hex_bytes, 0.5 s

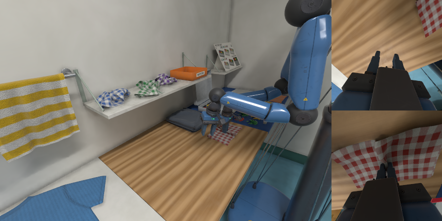R 383 609 951, 0 100 0, 70 0 72, 9. L 197 470 724, -13 99 11, 99 12 6, 38. Base. Camera 1408, -3 41 91, 100 6 0

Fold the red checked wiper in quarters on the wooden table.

803810583800800800F1E800800800800800800979800800800
